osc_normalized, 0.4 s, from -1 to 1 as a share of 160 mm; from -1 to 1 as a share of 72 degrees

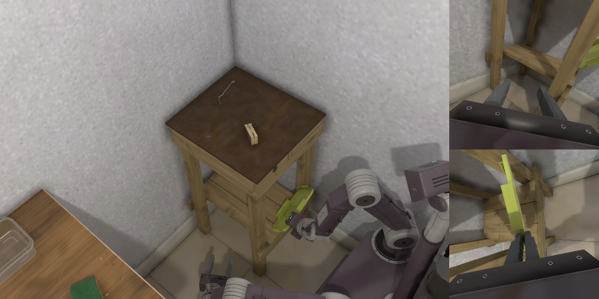R 406 -72 423, 59 -25 -77, -81 -18 -56, 7. L 553 169 304, 51 -81 -31, -85 -53 0, 60. Camera -143 733 2053, 47 -43 -77, -74 -66 -8

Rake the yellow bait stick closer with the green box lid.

[-0.023, -0.001, -0.017, 0.016, 0.010, -0.019, 0.90, 0.000, 0.000, 0.000, 0.000, 0.000, 0.000, -0.09]
